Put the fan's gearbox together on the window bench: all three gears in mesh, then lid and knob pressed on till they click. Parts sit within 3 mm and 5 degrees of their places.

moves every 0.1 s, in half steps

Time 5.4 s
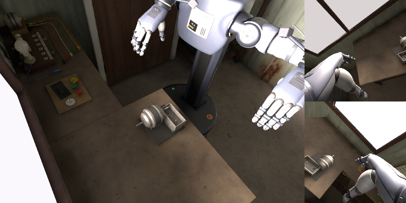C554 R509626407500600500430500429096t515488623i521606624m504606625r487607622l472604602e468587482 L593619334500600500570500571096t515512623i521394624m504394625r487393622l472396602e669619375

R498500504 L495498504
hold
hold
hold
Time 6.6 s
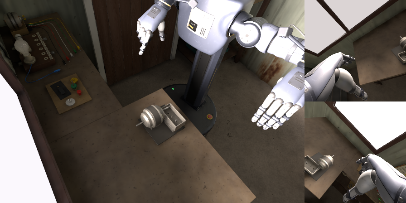C554 R509627407500600500430500429072t515488623i516605624m506544578r490540572l478537572e468587481 L592619334500600500570500571096t515512623i521394624m504394625r487393622l472396602e669618375

Rr500500489l501499481
Rm500500498l500501494
R494502499t500506501i500494501r500500498l501501497
R478508497t500512501i500489501r500500499
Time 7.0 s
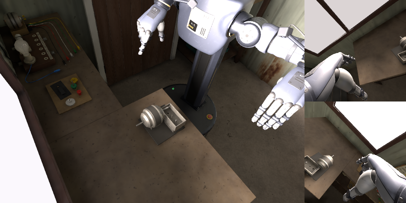C554 R508627407500600500430500429066t515491624i515601625m506544575r490540566l479539560e468587481 L592619334500600500570500571096t515512623i521394624m504394625r487393622l472396602e669618375

R454516493t500513501i500488501
R429526490t500513500i500487500
R411534486t500512500i500487500
R397538484500498500500t500513500i500487500
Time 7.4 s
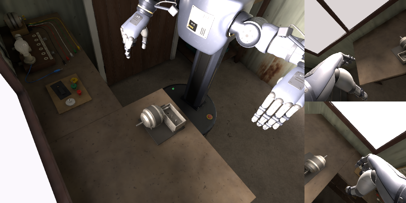C554 R491633404500600500430500429041t515508624i516584625m506544575r490540566l479539560e462594486 L592619334500600500570500571096t515512623i521394624m504394625r487393622l472396602e669618375

R390540482500496500500t500513500i500487500
R390542482498496501500t500511500i500488500
R390542482498496501500t500509500i500488500
R388542483498496501500t500508500i500493500
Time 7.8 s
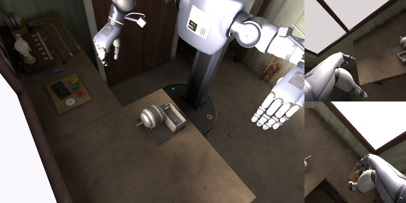C554 R466642400500600500432501426020t515521624i516569625m506544574r490540566l479539560e456604493 L592619334500600500570500571096t515512623i521394624m504394625r487393622l472396602e669618375

R388540480498496501500t500509500i500496500
R388540480500496500500t500502499i500496499
R390542482500496500500t502520494i503477493m500500498r500500498l500500498
R390546482498496501500t500501500i500499500m500500499r499500500l500499500
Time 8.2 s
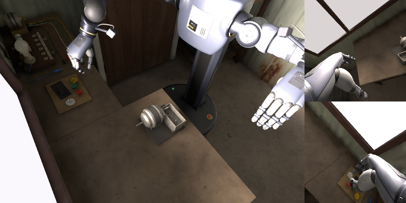C554 R441652395500600501435501424000t516535622i517554622m506544573r490540565l479539559e454612494 L592619334500600500570500571096t515512623i521394624m504394625r487393622l472396602e669618375

R394552481498496501500t501519494i502485494m500500498r500500499l500500499
R400560482498496501500t499493502i498511503m500500501r500500501l500500501
R414572483498496501500t499493502
R435590487498496501500
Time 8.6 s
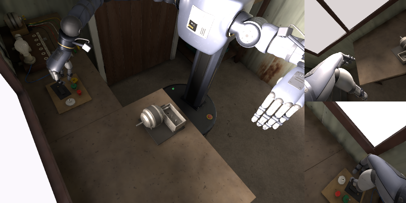C554 R420667392500600501437501422007t515531623i516563625m506544574r490540566l479539559e454620490 L592619334500600500570500571096t515512623i521394624m504394625r487393622l472396602e669618375

R460602491
R482600493
R498586497
R502562499
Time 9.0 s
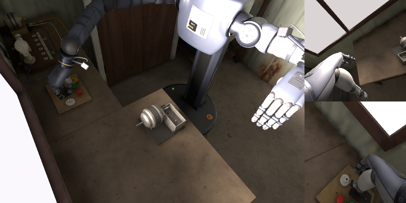C554 R416688391500600501438500422011t515529624i515564625m506544574r490540566l479539560e455631487 L592619334500600500570500571096t515512623i521394624m504394625r487393622l472396602e669618375

R503538500
R503518500
hold
R500498500
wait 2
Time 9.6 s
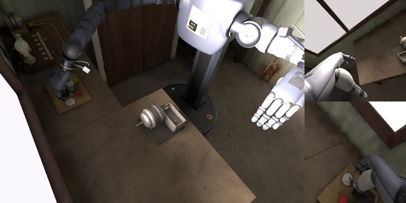C554 R417691391500600500438500422011t515529624i515564625m506544574r490540566l479539560e455633486 L592619334500600500570500571096t515512623i521394624m504394625r487393622l472396602e669618375

R498508504
R499518508
R499526508
R500528503
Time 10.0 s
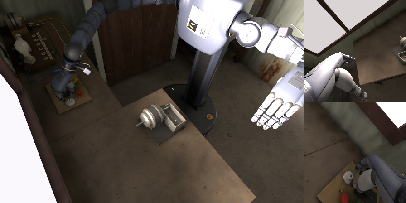C554 R416695392500600500438500422011t515529624i515564625m506544574r490540566l479539560e455635487 L592619334500600500570500571096t515512623i521394624m504394625r487393622l472396602e669618375

R500524500
R500518500
R500510500
hold
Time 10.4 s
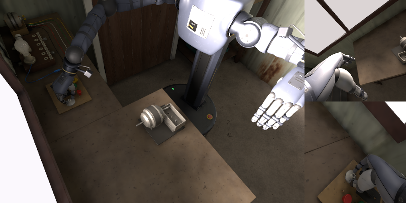C554 R416698392500600500438500422011t515529624i515564625m506544574r490540566l479539560e455637487 L592619334500600500570500571096t515512623i521394624m504394625r487393622l472396602e669618375

hold
Rt500504500i500497500
Rt500505500
Ri500496500
Rt500504500i500496500
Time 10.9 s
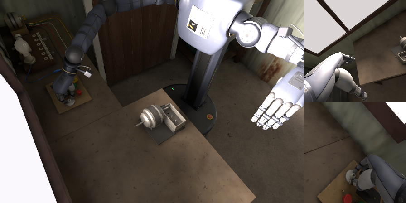C554 R416698392500600500438500422005t515533624i515561625m506544574r490540566l479539560e455637487 L592619334500600500570500571096t515512623i521394624m504394625r487393622l472396602e669618375

Rt500504500i500496500
Rt500501500i500499500
Rt501504498i501496498m500500498r500500499l500500499
Rt501505498i501495498m500500497r500500497l500500497
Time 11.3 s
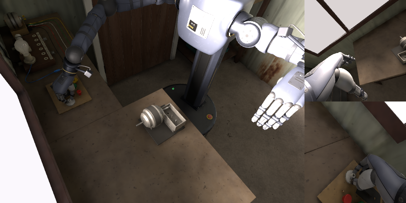C554 R416698392500600500438500422003t515534624i516560625m506544573r490540565l479539559e455637487 L592619334500600500570500571096t515512623i521394624m504394625r487393622l472396602e669618375

Rt501506498i501494498m500500497
R501490502m500500497r500500497l501500497
R501480502m500500497r500500497l501501498
R500472500m500500497l501501498
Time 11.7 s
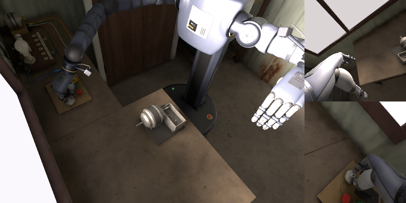C554 R416696392500600500438500422003t515534624i516559625m506544569r490540561l479540555e455636487 L592619334500600500570500571096t515512623i521394624m504394625r487393622l472396602e669618375

R500472500m500500497r500501498l500501498
R500482500
R500494500
Rm500500499r500501499
hold
R500496500
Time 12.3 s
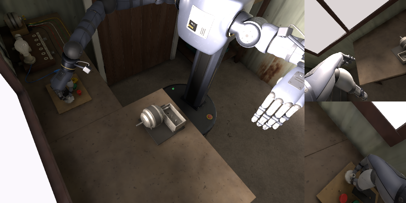C554 R416693392500600500438500422003t515534624i516559625m507544567r490541559l479541554e455634488 L592619334500600500570500571096t515512623i521394624m504394625r487393622l472396602e669618375

R500478500
R503456500500498500500
R512430499
R528414494500498500500
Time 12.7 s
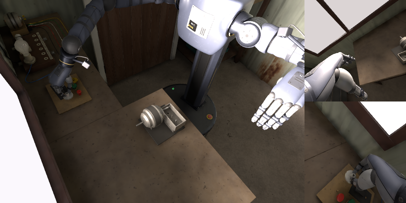C554 R417683392500600500438500421003t515534624i516559625m507544566r490541559l479541554e454630489 L592619334500600500570500571096t515512623i521394624m504394625r487393622l472396602e669618375

R566426484500494500500e498456501
R601452477500490500500e500466500
R619476474500486500500e502478493
R622488471500484500500
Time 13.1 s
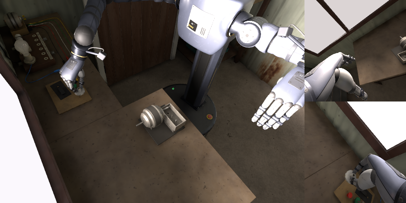C554 R437672387499600500444499417003t515534624i516559625m507544566r490541559l479541554e454622489 L592619334500600500570500571096t515512623i521394624m504394625r487393622l472396602e669618375

R624496470502484499500
R625500472500482497500
R625500472500480497500
R624500470500480500500
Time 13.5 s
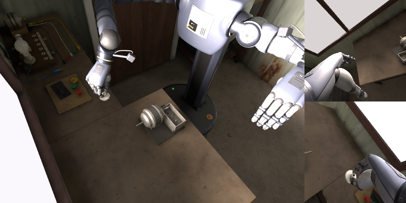C554 R465671381500600500456500410003t515534624i516559625m507544566r490541559l479541554e456621482 L592619334500600500570500571096t515512623i521394624m504394625r487393622l472396602e669618375

R624500470500480500500
R625500472500480500500
R625498472500480500500
R625500472499480498500
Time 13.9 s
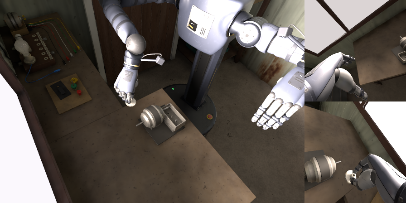C554 R493671375499600500470500405003t515534624i516559625m507544566r490541559l479541554e462620471 L592619334500600500570500571096t515512623i521394624m504394625r487393622l472396602e669618375

R625500472500482497500
R623502473502484499500
R622502471500486500500
R620508472500488500500
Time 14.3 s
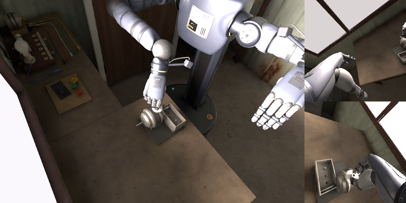C554 R520672369500600500483500402003t515534624i516559625m507544566r490541559l479541554e474620456 L592619334500600500570500571096t515512623i521394624m504394625r487393622l472396602e669618375

R607522475
R587536481497498500500e553542451
R547542489e529552475
R513542497e509536493
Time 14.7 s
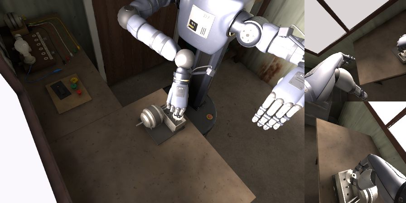C554 R539678365500600500486500401003t515534624i516559625m507544566r490541559l479541554e484626447 L592619334500600500570500571096t515512623i521394624m504394625r487393622l472396602e669618375

R498526501
hold
hold
hold
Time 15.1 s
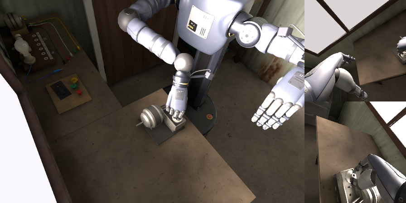C554 R539682365500600499485499401003t515534624i516559625m507544566r490541559l479541554e484628447 L592619334500600500570500571096t515512623i521394624m504394625r487393622l472396602e669618375

R497508502
R495516504
R498522504e502518499
R500522503e500530503
